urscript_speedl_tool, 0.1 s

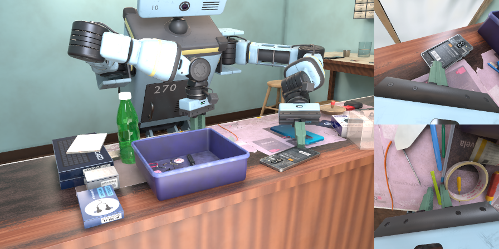R 21 354 963, 0 100 0, -71 0 -71, 18. L 303 343 837, -14 62 -77, -98 2 20, 0. Camera 366, -1 31 95, 100 4 0

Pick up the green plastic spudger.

speedl(in_tool([0.000, 0.000, 0.000, 0.01, -0.03, 0.00]), a=5) # right
rq_move(214) # right
speedl(in_tool([-0.005, -0.002, 0.002, 0.00, 0.00, 0.00]), a=5) # left
rq_move(254) # left
